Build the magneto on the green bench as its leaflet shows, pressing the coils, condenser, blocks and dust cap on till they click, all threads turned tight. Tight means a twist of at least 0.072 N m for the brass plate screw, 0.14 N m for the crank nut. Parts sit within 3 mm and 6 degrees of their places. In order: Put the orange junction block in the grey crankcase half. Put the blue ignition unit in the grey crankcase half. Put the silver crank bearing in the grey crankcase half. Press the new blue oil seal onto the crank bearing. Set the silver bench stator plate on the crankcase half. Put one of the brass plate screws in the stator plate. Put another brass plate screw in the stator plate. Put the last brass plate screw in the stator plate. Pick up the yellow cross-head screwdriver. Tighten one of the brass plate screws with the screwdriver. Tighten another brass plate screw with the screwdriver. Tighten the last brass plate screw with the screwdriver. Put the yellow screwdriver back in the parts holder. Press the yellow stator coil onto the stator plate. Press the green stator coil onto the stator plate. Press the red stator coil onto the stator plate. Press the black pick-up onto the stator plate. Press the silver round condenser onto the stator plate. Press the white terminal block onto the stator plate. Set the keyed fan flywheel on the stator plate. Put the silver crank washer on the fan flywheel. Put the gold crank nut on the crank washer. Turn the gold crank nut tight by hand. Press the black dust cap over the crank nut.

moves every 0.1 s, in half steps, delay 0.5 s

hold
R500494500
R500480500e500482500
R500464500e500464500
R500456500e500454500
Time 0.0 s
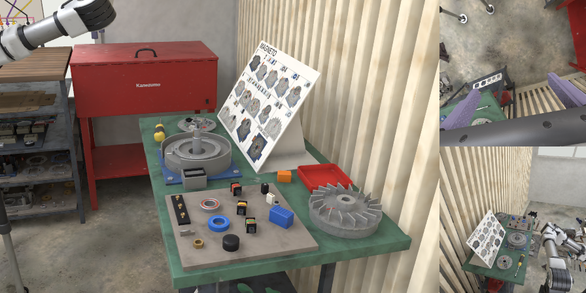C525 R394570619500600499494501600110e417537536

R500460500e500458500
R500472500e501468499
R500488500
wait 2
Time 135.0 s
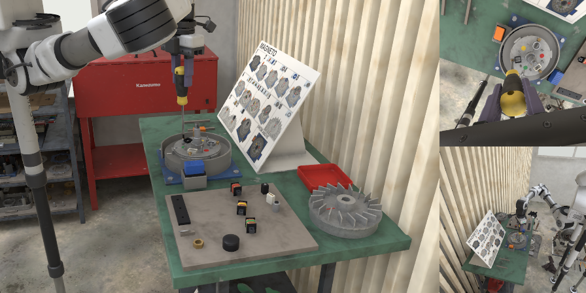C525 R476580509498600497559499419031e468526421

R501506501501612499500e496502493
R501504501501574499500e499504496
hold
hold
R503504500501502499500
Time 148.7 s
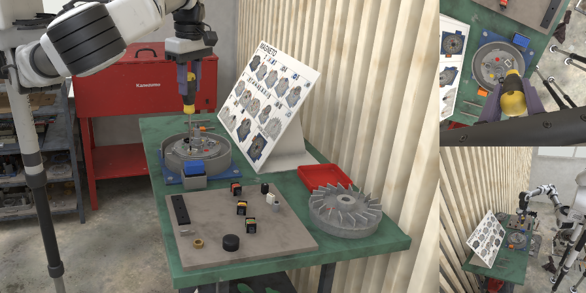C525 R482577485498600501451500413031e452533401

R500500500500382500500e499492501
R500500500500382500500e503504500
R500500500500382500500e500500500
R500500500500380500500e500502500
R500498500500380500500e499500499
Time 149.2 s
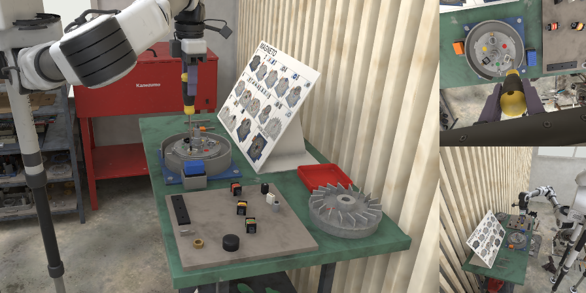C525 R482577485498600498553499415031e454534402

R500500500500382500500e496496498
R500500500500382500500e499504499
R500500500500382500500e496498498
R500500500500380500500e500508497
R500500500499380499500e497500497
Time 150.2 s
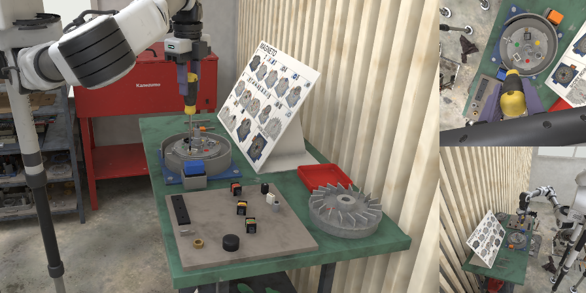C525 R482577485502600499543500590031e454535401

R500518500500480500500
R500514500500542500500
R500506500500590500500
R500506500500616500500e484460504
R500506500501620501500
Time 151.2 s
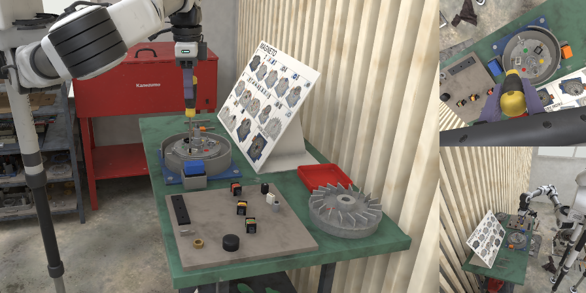C525 R482579485502600499522501597031e450529401

R500506503501622499500e506508500
R501506501503622500500e501500504
R501506501503620500500e501506499
R501506501501620499500e497500497
R501506501501620499500e499504496
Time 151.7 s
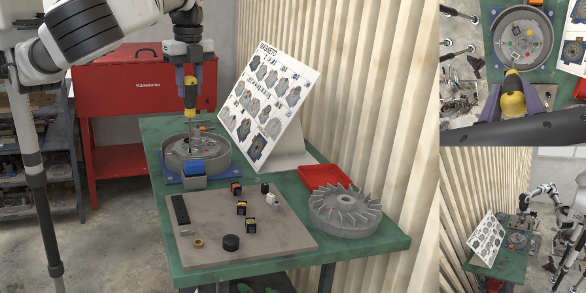C525 R482579485501600497596500527031e450526402

R501506501501622499500e497506494
R501506501501622499500e496502496
R501506501501622499500e496506496
R501506501501620499500e495506494
R503506500501620499500e496510493
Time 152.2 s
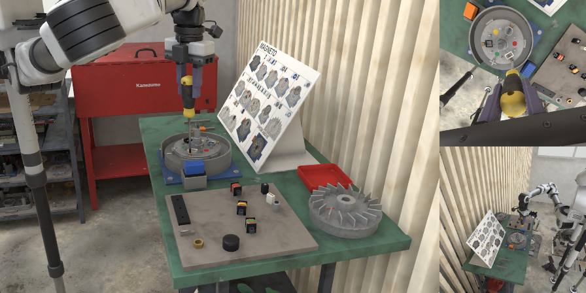C525 R482579485498600497570499429031e450526402

R503504500501622499500e497508494
R503504500500622497500e493498495
R501504501500614497500e490492498
R503504500499574499500
hold
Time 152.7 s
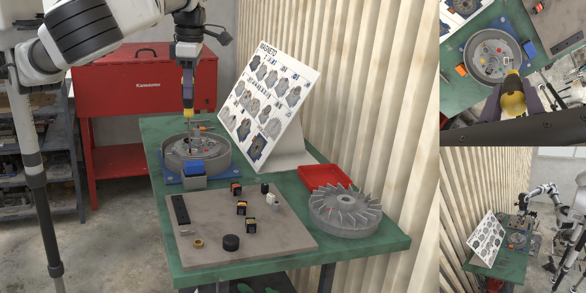C525 R482579485497600500471499404031e449527402

hold
R501504499500502497500
hold
hold
R503496500
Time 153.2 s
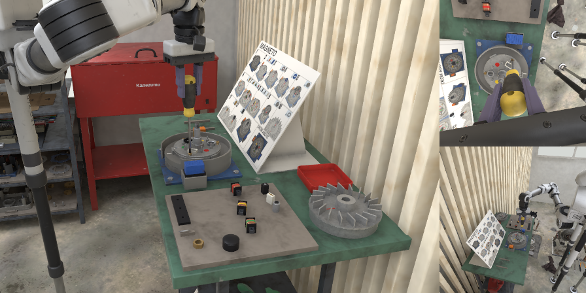C525 R482579485498600501414499450031e448526401

R503488500499494499500
R503486500499454499500
R500492500499408499500e528546498
R500500500500386500500
R500502500500382500500e527546502
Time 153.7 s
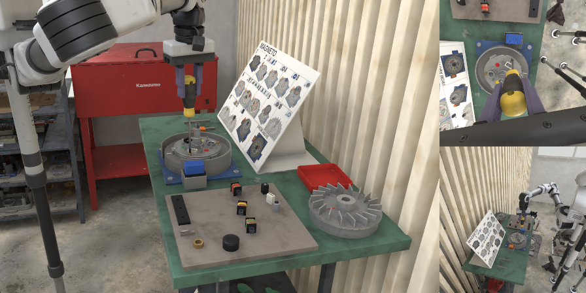C525 R482579485498600501413499450031e448526401

R500500500500382500500e514520503
R497498500500382500500e501494504
R499500499500382500500e503496506
R500500500499382499500e500492503
R500500500500380500500e501498501
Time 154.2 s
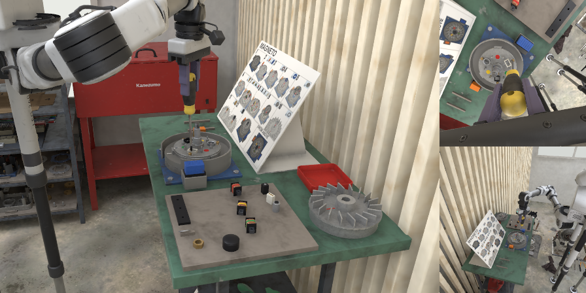C525 R482578485498600500471499404031e453535401

R500500500500380500500e501500501
R500500500500382500500e500500500
R500500500500382500500e503506500
R500498500500382500500e497496500
R500498500500380500500e499500499
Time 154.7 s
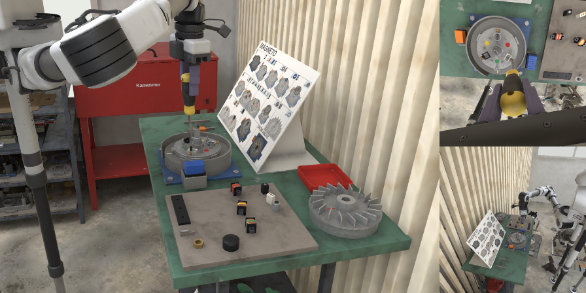C525 R482578485499600498570499428031e454534402

R500500500499380499500e497500497
R500500500500382500500e496498498
R500500500500382500500e499504499
R500500500500382500500e496502496
R500500500499380499500e499504499
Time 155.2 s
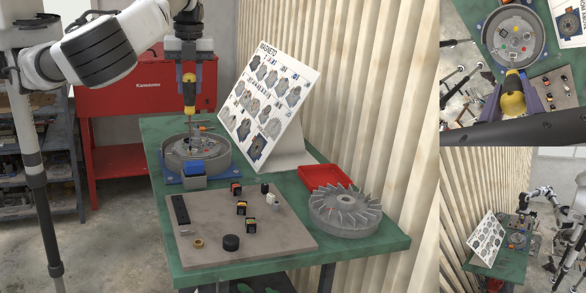C525 R482577485500600498596500527031e454534402

R500500500499380499500e496500498
R500500500500382500500e497504497
R500502500499390501500e499500499
R500510500500428500500
R500516500500480500500
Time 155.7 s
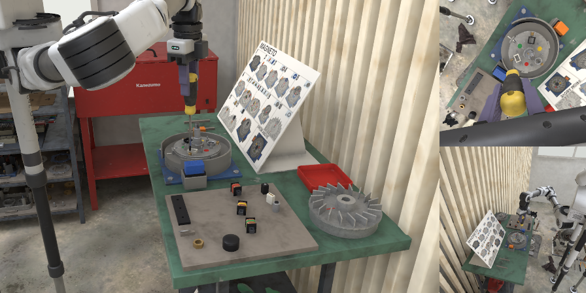C525 R482578485502600499523500597031e453535401

R500514500500542500500
R500506500500590500500
R500506500500616500500e484460504
R500506500500620500500
R500506500501620501500e491474505
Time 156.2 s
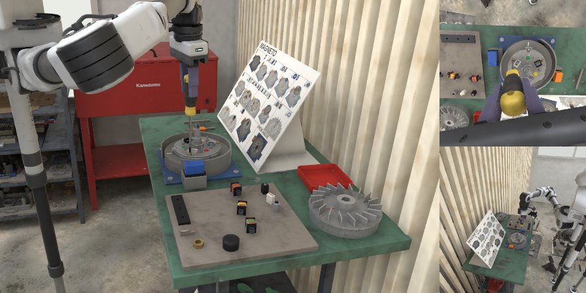C525 R482579485502600501452500588031e453537400

R500506500501622501500e494480505
R500506500501622501500e503498503
R500506500501622501500e501500501
R500506500503620500500e501502501
R500506503501620499500e507512499
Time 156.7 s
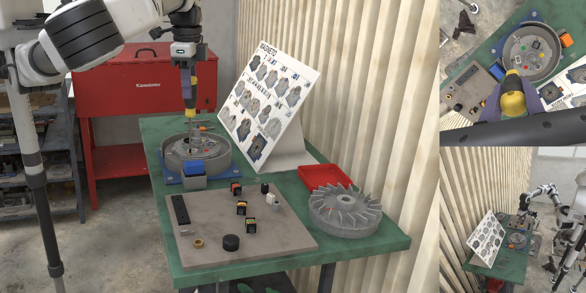C525 R482579485502600498542501591031e449527401

R500506503501620499500e504506499
R501506501503622500500e501506499
R501506501503622500500e499506496
R501506501501622499500e497502497
R501506501501620499500e499508496
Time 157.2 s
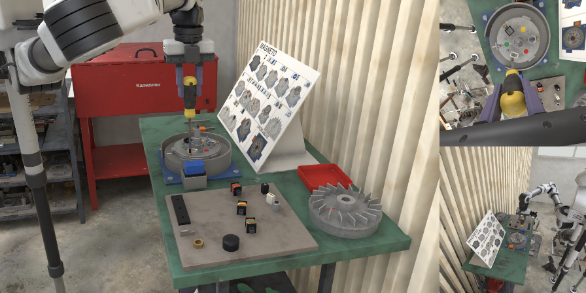C525 R482579485500600497600500506031e450526402

R501506501501620499500e493498495
R501506501501622499500e497506494
R501506501501622499500e495502494
R503504500501620499500e495504494
R503504500501620499500e499512496
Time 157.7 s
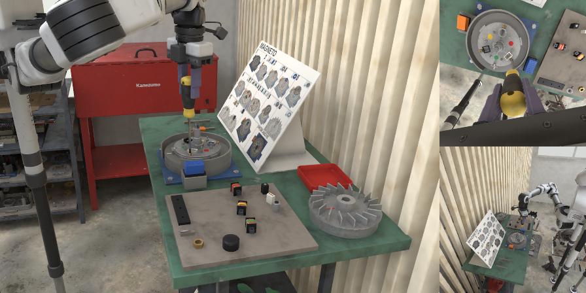C525 R482579485498600497553499415031e450526402

R503504500500622497500e496504496
R501504501500614497500e490490498
R503504500500574497500
R503504500499530499500
hold
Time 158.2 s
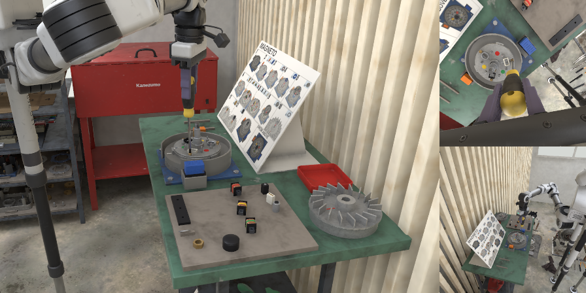C525 R482579485497600500451499413031e449527401

hold
R501496499
R501488499500494497500
R501486499500454497500
R500492500500410500500e527548497
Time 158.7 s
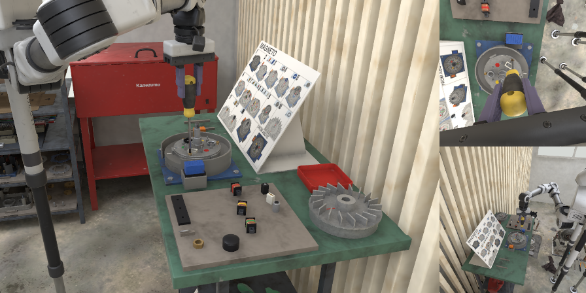C525 R482579485498600501413499450031e448525401

R500500500499386501500
R500502500499382501500e530548503
R500500500500382500500e514520503
R500500500500382500500e504502502
R500500500500382500500e504502502
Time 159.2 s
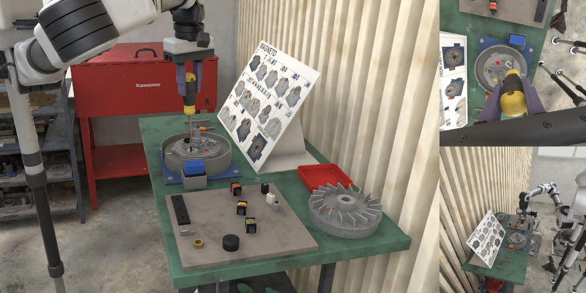C525 R482577485499600501434500425031e450529401

R500500500500380500500e500494503
R500500500500380500500e501500501
R500498500500382500500e500496500
R499500501500382500500e500498500
R500500500500382500500e500500500
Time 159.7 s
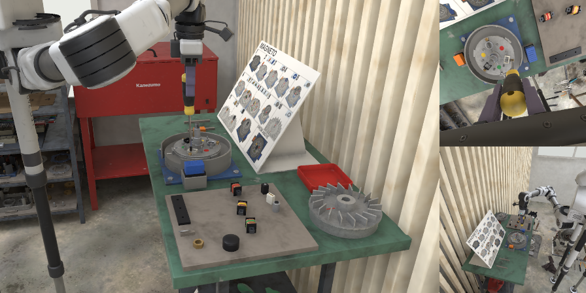C525 R482578485498600498533499406031e454535402

R500500500500380500500e497500497
R500498500500380500500e500504497
R500500500500382500500e496496498
R500500500500382500500e497502497
R500500500500382500500e497502497
